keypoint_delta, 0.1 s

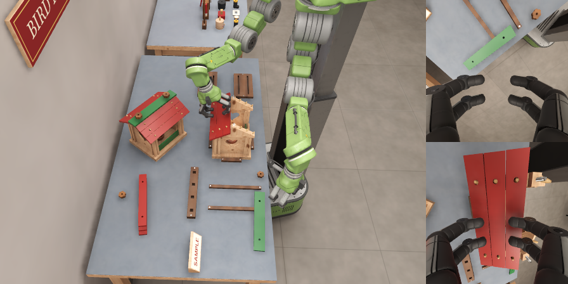R 38 1064 1009, 36 93 -1, 93 -36 -4, 37, tips 18 -27 130, 18 26 130, -18 27 130, -18 -26 130. L 263 1050 601, 0 100 -1, 67 1 74, 39, tips 18 28 131, 18 -27 131, -18 -27 130, -18 27 130. Base. Camera 1254, 1 78 62, 100 -1 0

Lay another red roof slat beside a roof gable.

R484483520492501499501499494t500500500i500500500m500500500r500500500 L500500500497500497503500504t500499500i500500500m500500500r500500500 B500500500
